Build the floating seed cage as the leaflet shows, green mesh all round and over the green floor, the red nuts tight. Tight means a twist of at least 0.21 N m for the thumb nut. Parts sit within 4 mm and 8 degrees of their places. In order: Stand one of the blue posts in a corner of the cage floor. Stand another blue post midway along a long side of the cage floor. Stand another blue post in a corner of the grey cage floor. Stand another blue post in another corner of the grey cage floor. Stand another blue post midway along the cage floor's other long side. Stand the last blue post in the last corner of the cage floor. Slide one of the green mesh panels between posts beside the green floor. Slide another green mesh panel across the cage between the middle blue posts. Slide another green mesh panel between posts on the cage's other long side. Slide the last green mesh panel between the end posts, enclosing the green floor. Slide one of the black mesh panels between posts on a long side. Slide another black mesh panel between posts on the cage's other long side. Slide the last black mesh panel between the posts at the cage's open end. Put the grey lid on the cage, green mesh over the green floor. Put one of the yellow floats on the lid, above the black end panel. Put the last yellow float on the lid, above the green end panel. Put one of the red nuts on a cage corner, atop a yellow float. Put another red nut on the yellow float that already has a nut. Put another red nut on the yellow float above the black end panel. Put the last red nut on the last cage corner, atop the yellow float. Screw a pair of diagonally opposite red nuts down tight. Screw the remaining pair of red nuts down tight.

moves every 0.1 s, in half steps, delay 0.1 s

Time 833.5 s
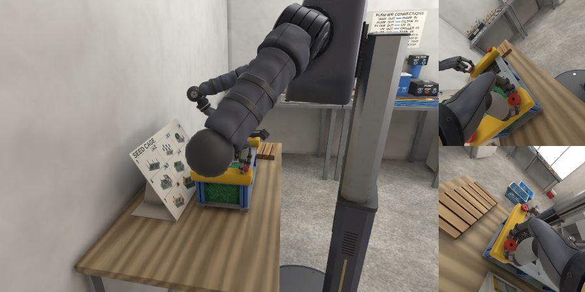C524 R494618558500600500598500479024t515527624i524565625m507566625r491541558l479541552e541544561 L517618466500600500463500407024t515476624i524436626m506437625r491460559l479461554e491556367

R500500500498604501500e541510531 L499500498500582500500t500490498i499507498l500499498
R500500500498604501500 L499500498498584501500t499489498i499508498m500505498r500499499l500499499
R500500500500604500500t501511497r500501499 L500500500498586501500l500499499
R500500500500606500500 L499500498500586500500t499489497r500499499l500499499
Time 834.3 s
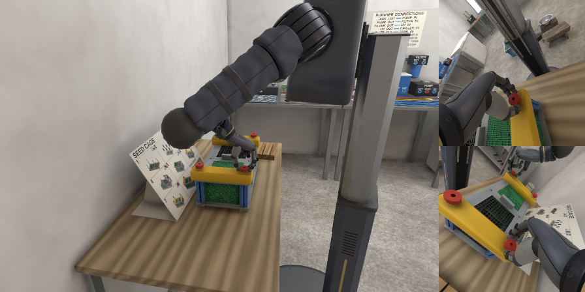C524 R494618558501600500482500402024t515527624i524565626m507567626r490542556l478542551e569551575 L517618465500600501400500502023t515475624i524436626m506437625r490458556l478459551e475553395

R499500503498596501500 L498500501500576500500
R499502503500590500500 L496500502500572500500
R500502500503584501500 L496500502498568501500
R500502500501578502500 L496500502499562503500
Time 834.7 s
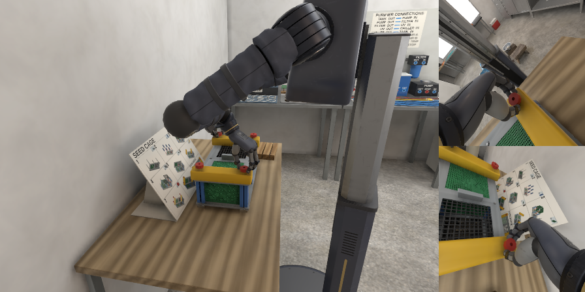C524 R494618557501600500421500439024t516528624i524566626m507567626r490542556l478542551e587551578 L517618465500600501418500557023t515475624i524436626m506437625r490458556l478459551e473552411

R500502500500576500500 L496500502501560502500
R500502500499578498500e525538474 L497500504501562502500
R498502501500580500500 L497500504499564503500e501482558
R499500503500588500500 L497500504501570502500e496462570
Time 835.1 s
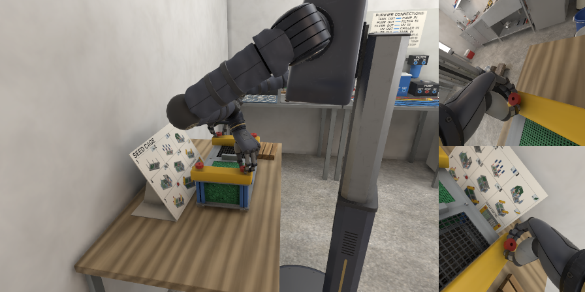C524 R494618557500600500400500493024t515528624i524566626m507567626r490542556l478542551e595555576 L517618465500600500452500588023t514474624i524435626m506437625r490458556l478459551e473551423

R499500503500598500500 L497500504500578500500
R499502503502606499500 L497500504501582502500
R499500503502608499500 L500500504501584502500
R499500503502606499500 L500500504501584502500
